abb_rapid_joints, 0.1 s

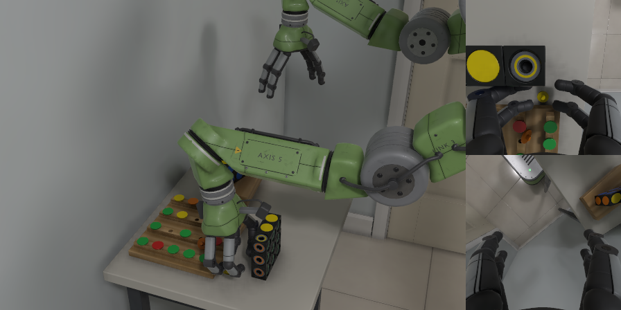R joints 9 -26 85 54 120 148 61, 460 -260 966, 0 0 -100, 65 76 0, 126, tips 18 -74 147, 18 74 147, -18 74 147, -18 -74 147. L joints 2 -12 50 56 50 -135 -45, 433 215 805, -21 1 -98, 4 100 0, 30, tips 18 23 131, 18 -23 130, -18 -23 131, -18 23 130. Torso joints 753. Base. Camera 156 949 1518, 31 -80 -52, -94 -35 -2
T_ROB_R: MoveAbsJ [9.4,-26.4,85.3,54.1,119.6,148.3,61.1], vmax, fine, tool0;
T_ROB_R: g_MoveTo 126.1;
T_ROB_R: Set_thumb [18.4,-73.8,146.7];
T_ROB_R: Set_index [18.4,73.7,146.7];
T_ROB_R: Set_middle [-18.4,73.7,146.7];
T_ROB_R: Set_ring [-18.4,-73.7,146.7];
T_ROB_L: MoveAbsJ [2.2,-12.0,50.1,56.1,49.5,-135.0,-44.5], vmax, fine, tool0;
T_ROB_L: g_MoveTo 30.1;
T_ROB_L: Set_thumb [18.4,23.2,130.8];
T_ROB_L: Set_index [18.4,-22.9,130.4];
T_ROB_L: Set_middle [-18.4,-22.9,130.5];
T_ROB_L: Set_ring [-18.4,22.6,130.5];
Set_torso [752.9];
Set_base [0.0,0.0,0.0];

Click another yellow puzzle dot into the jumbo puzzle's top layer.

T_ROB_L: MoveAbsJ [2.2,-11.3,48.3,56.1,48.1,-132.9,-45.9], vmax, fine, tool0;
T_ROB_L: Set_thumb [18.4,23.1,130.8];
T_ROB_L: Set_index [18.4,-22.5,130.3];
T_ROB_L: Set_middle [-18.4,-23.0,130.4];
T_ROB_L: Set_ring [-18.4,22.7,130.4];
